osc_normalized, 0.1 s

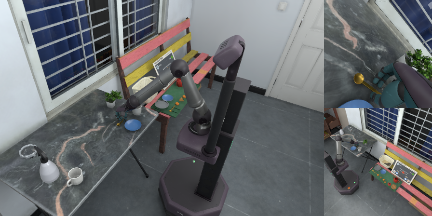R 556 143 756, 0 -12 -99, 100 1 0, 19, tips 15 30 124, 23 65 125, 6 63 125, -10 40 61, -22 39 56. Base. Camera -165 1059 1771, 33 -71 -62, -88 -47 7

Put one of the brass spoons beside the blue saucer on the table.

[-0.002, 0.000, 0.096, 0.024, 0.005, 0.007, 0.60, 0.000, 0.000, 0.000, 0.000, 0.000, 0.000, 0.000, 0.000, 0.000, 0.000, -0.002, 0.009, 0.000, 0.000, 0.000, 0.000, 0.000, 0.000]
